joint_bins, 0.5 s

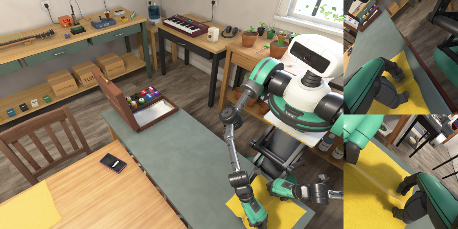R joints 75 -2 -67 53 81 -65 -46, 549 154 794, 0 0 -100, 0 100 0, 34, tips 15 21 124, 23 70 125, 6 71 124, -10 40 61, -21 40 55. L joints 33 64 -37 122 92 -68 -50, 378 158 794, 0 -1 -100, 0 100 -1, 30, tips 15 -24 123, 23 -70 125, 6 -68 124, -10 -40 62, -21 -40 56. Torso joints 193. Base. Camera 997 229 1717, -43 -59 -68, -78 62 -4

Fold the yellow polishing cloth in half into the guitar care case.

132 131 121 131 134 130 131 42 128 132 128 128 125 127 128 124 127 128 129 125 127 129 126 128 129 129 130 129 127 129 38 128 124 128 128 132 128 128 132 128 128 128 125 127 127 126 128 128 128 128
